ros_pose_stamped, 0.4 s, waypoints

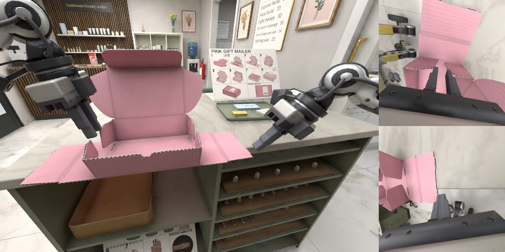R 408 -266 900, 22 53 -82, 13 -85 -51, 0. L 464 143 963, 4 -19 -98, 100 -4 5, 19. Base. Head -12 27. Camera 130 -19 1122, 87 -18 -45, -20 -98 0
right_pose: {position: {x: 0.4077, y: -0.2661, z: 0.9003}, orientation: {x: -0.953, y: -0.034, z: -0.126, w: 0.274}}
right_gripper: {position: 0.0000}
left_pose: {position: {x: 0.4642, y: 0.1425, z: 0.9632}, orientation: {x: 0.719, y: 0.687, z: -0.054, w: 0.083}}
left_gripper: {position: 0.0194}
base: {forward: 0.0000, left: 0.0000, turn_left: 0.000}
head: {pan: -0.202, tilt: 0.468}

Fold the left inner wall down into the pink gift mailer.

right_pose: {position: {x: 0.4076, y: -0.2659, z: 0.9007}, orientation: {x: -0.953, y: -0.034, z: -0.126, w: 0.274}}
right_gripper: {position: 0.0004}
left_pose: {position: {x: 0.4557, y: 0.1912, z: 0.9925}, orientation: {x: 0.849, y: 0.503, z: -0.020, w: 0.162}}
left_gripper: {position: 0.0083}
base: {forward: 0.0000, left: 0.0001, turn_left: 0.000}
